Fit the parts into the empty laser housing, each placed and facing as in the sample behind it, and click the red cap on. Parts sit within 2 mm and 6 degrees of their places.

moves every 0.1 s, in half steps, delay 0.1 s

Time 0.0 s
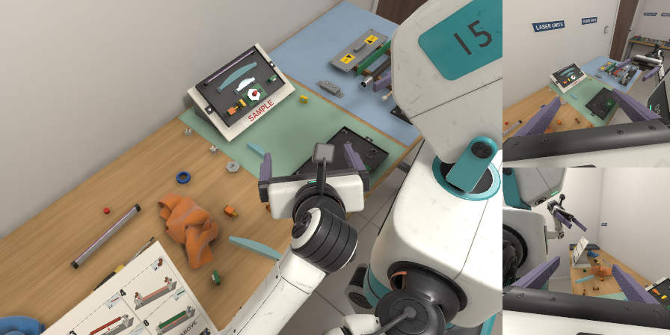C553 R573663414418507443444510582128e655717415 L518644363503550587599487504128e478661264

hold
B495500500
B483500500
B467500500
B454500500
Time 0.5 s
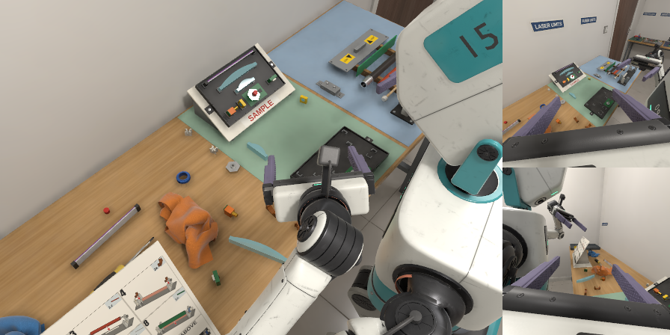C553 R581663409418507443443510582128e661717411 L526644358503550587599487504128e484661261

B447500500
B448500500
B456500500
B470500500
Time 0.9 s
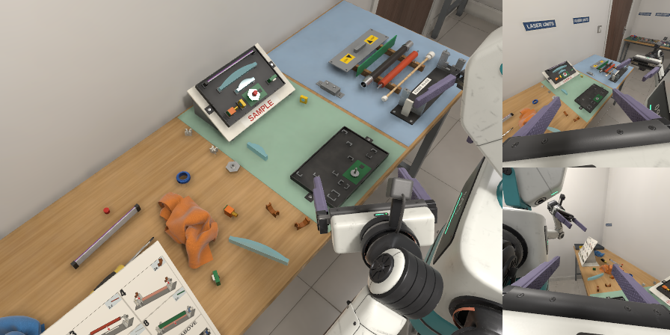C553 R598663398418507443444510582128e680717399 L544644347503550587599487504128e503661249

B486500500
hold
hold
hold
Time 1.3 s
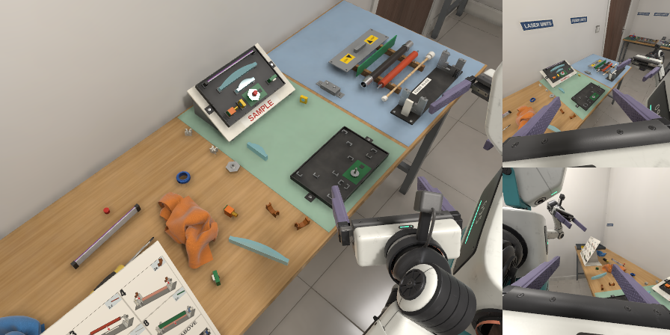C553 R600663397418507443444510582128e683717397 L546644345503550587599487505128e506661247

hold
hold
hold
R487516515500504500460
R476534532501510498460
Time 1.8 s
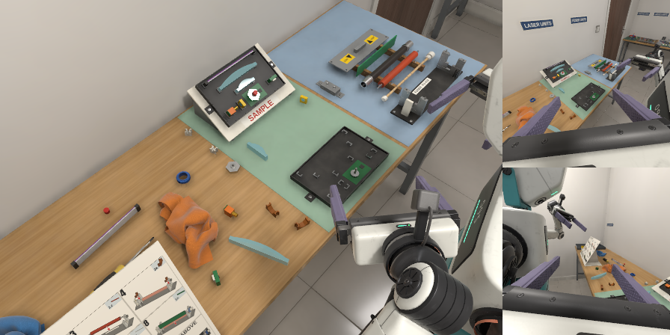C553 R600663397418507443444510582128e682718397 L546644345503550587599487504128e506661247

R462550549504516498460
R450562563504520498460
R447566570504522495460
R447566570505524494460
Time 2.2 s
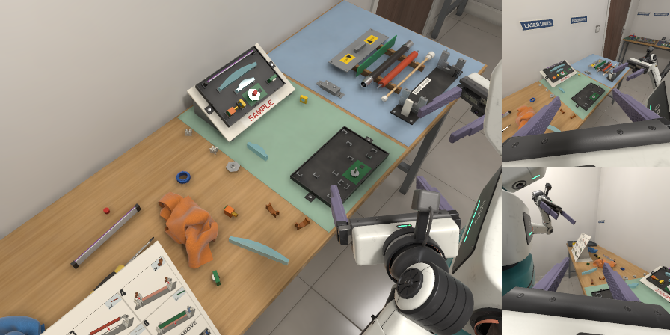C553 R591675409412509453454509588065e679721393 L546644345503550587599487504128e506661247

R445564572506524492475
R446562575508524491500
R444562576506524490500
R444560576506524490500
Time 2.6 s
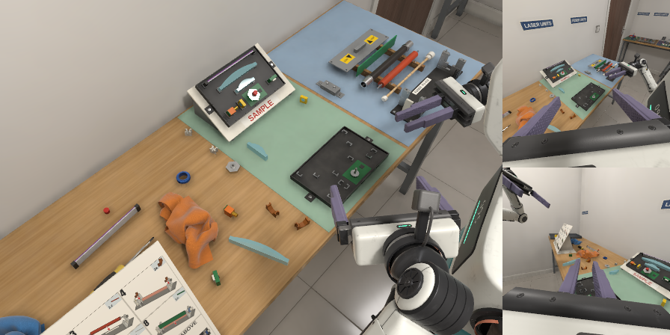C553 R579689424406516469470507595029e675722394 L546644345503550587599487504128e506661247

R445558579507526485500
R443556580506526484500
R443554580506526484500
R445552582505526481500
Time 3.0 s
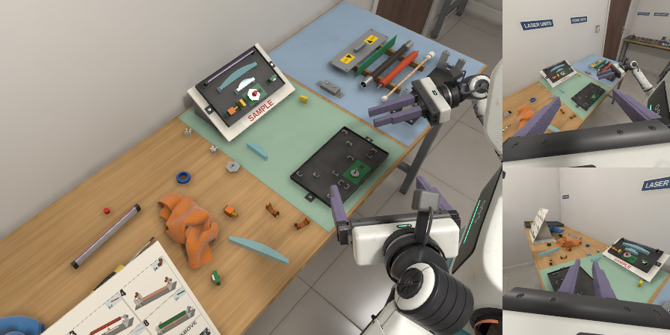C553 R565703443405528489490505599029e670722400 L546644345503550587599487504128e506661247

R444548583505528478500
R444546586504528477500e458492551
R445542584501528474500e448490556
R446538583499528473500e443484559
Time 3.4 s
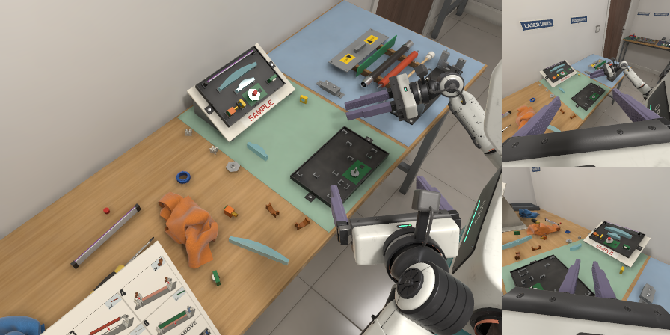C553 R554713458409542505507503600029e662721411 L546644345503550587599487504128e506661247

R449532580499526473500e437480560
R450528578498526475500e429476558
R453524575496526473500e423470555
R455520572493524474500e417462550
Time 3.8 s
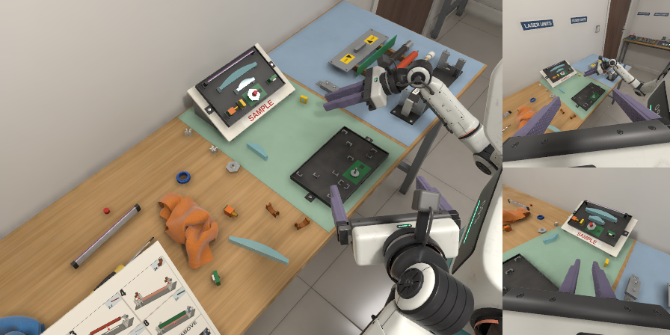C553 R541721477424561521528501596029e646715424 L546644345503550587599487505128e506661247

R458514569492524472500e412456546
R459512565492522472500e409450541
R465512557492520478500
R474512544491516482500
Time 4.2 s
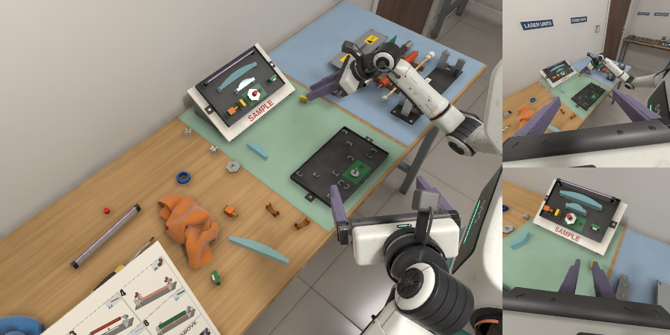C553 R533724489439575527541500591029e628705432 L546644345503550587599487505128e506661247

R485514527495510488500
R491516514499506494500
R496514505
hold
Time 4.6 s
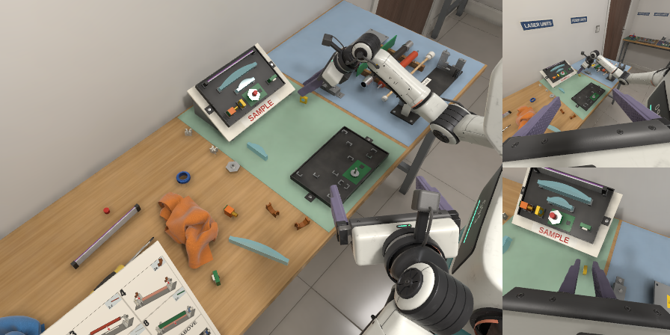C553 R530728494447580528547500588029e622702434 L546644345503550587599487504128e506661247

hold
R500500500
hold
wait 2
R502512501
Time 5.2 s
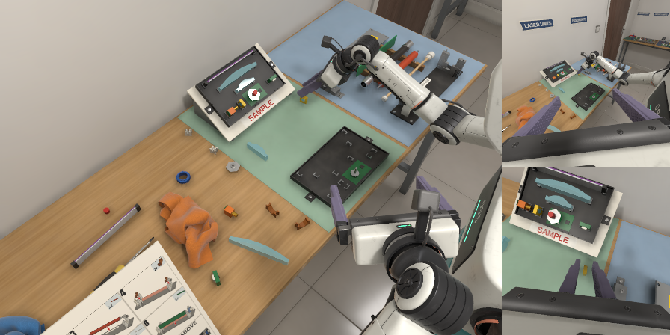C553 R530728494447580529547500588029e622702434 L546644345503550587599487504128e506661247

R503524500
R503532500
R501532498
R500522500
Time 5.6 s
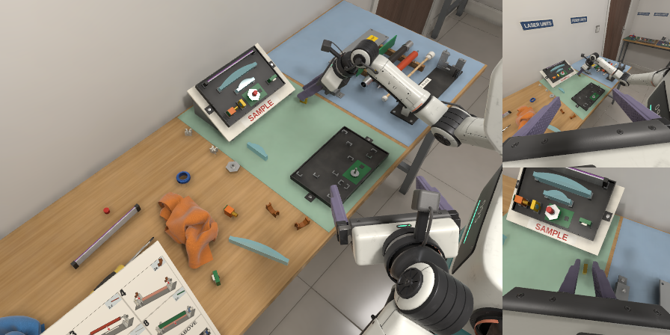C553 R531733494447580529547500588029e624704432 L546644345503550587599487504128e506661247

R500512500
hold
hold
R500500500500502500477
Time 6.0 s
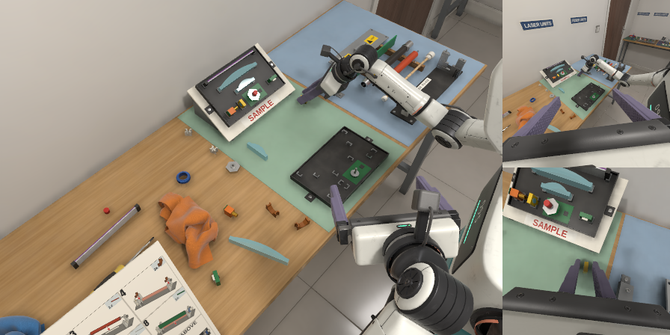C553 R531735494447580529547500588029e624705432 L546644345503550587599487504128e506661247

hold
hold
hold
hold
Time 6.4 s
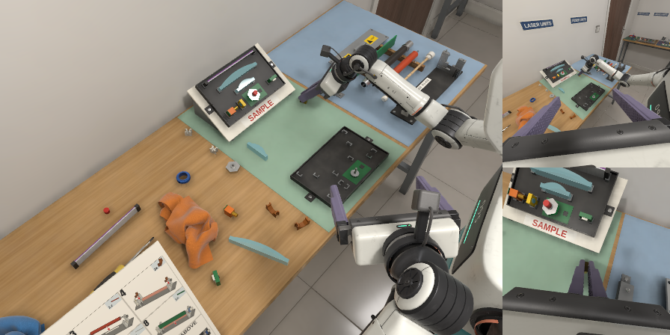C553 R531736494447580529548500588009e624705432 L546644345503550587599487504128e506661247

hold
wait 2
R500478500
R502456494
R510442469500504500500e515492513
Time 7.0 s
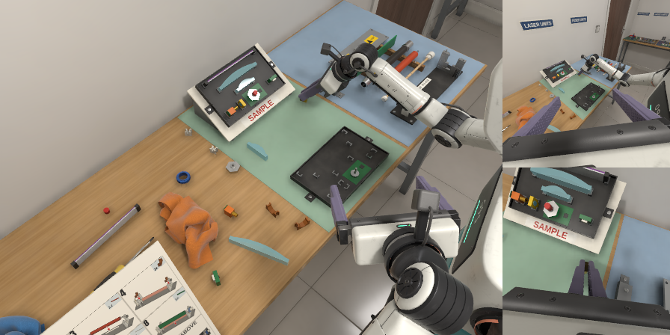C553 R531731494447580529548500588009e624703433 L546644345503550587599487504128e506661247

R517440436500506500500e526502506
R523456413500506500500
R526478400498508499500
R529494397498508499500e536520491
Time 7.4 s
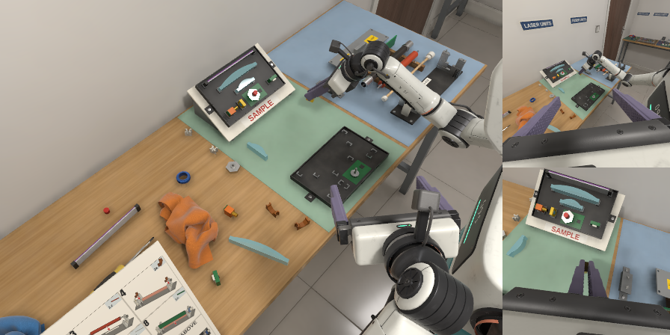C553 R536721477449579532552499585009e630707432 L546644345503550587599487504128e506661247

R527498395498508499500e543506502
R527502395498508499500e542492512
R526502394497508500500e536482519
R529504394497508500500e525476523
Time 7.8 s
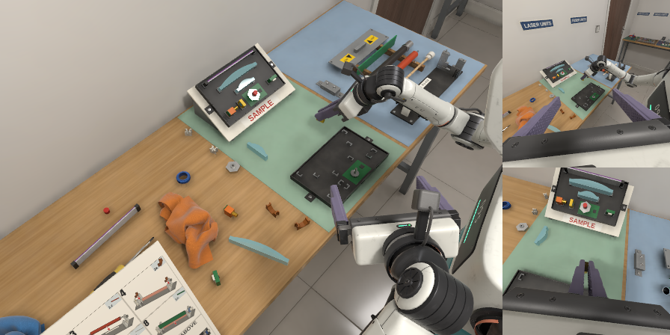C553 R542721454451579536558499582009e639706434 L546644345503550587599487504128e506661247

R529502394498508499500e509472523
R529502394498508499500e492472522
R529502394497508500500e476476516
R529504394496508499500e460480511
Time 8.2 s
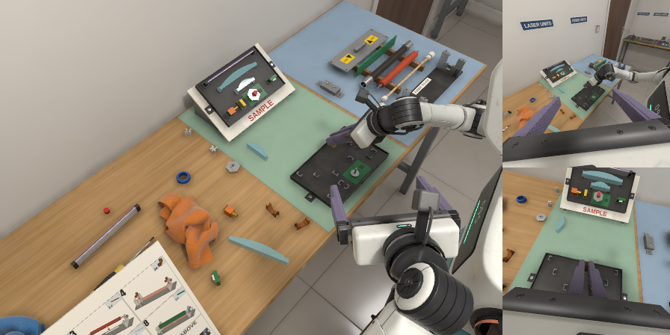C553 R548721431453579539563500578009e639701438 L546644345503550587599487504128e506661247

R528508398498508499500e445484504
R522518414498508499500e449488499
R517526436498506499500e460492498
R509528464e482494500
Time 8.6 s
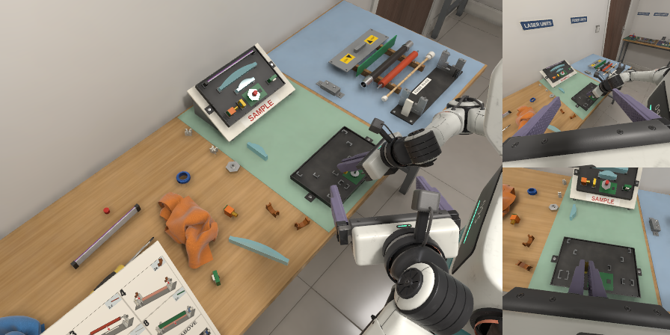C553 R553724413455579541567500574009e628698438 L546644345503550587599487504128e506661247

R503526487e499494504
R500518497e504490508
R500510500e501488508
Re499488507
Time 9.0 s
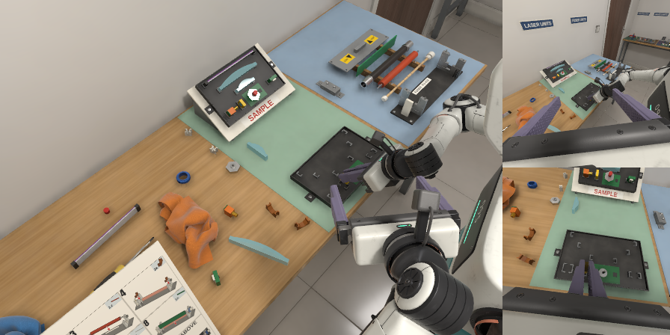C553 R553728411456580541567500574009e628696440 L546644345503550587599487504128e506661247

Re496486507
hold
Re498488506
hold
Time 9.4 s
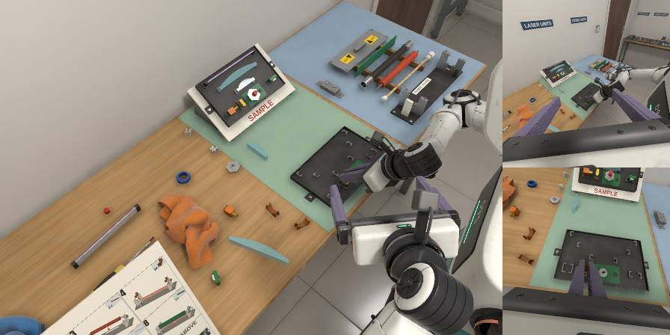C553 R554729411456580541567500574009e628694441 L546644345503550587599487504128e506661247

hold
hold
R500506497e497496503
R498510496e495492503
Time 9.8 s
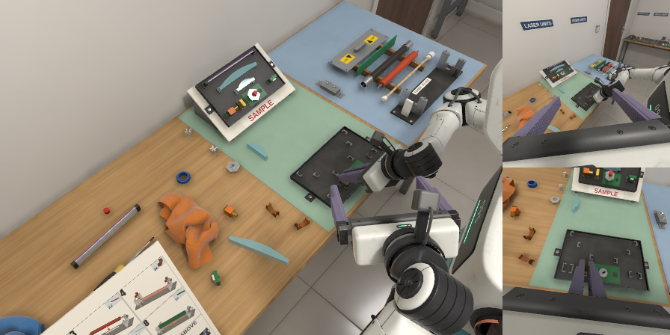C553 R553729411456580540567500574009e627693442 L546644345503550587599487504128e506661247

R498510499e496490505
R498506499e498488506
R500508500e499488504
R500510500e501490506
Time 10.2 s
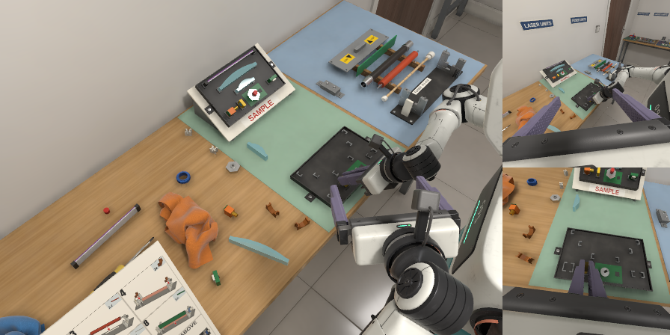C553 R553731410456580541567500574009e627691443 L546644345503550587599487504128e506661247

R502514501e501492506
R500516500e501492506
R500518500
hold
